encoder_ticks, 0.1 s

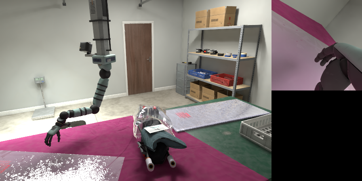R joints -73 19 86 -29 -55 7, 72 613 122, 1 20 -98, -12 97 20, 80, tips 15 0 124, 25 94 125, 5 95 125, -15 94 122, -37 89 109. Torso joints 312. Base. Camera -1230 1288 967, 53 -79 -31, -84 -55 -4
1214,2266,3031,1715,1418,2133,80,15,0,124,25,94,125,5,95,125,-15,94,122,-37,89,109,312,0,0,2048

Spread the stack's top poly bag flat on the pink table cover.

1191,2211,3119,1823,1452,2101,80,15,0,124,25,94,125,5,95,125,-15,94,122,-38,93,107,312,0,0,2048
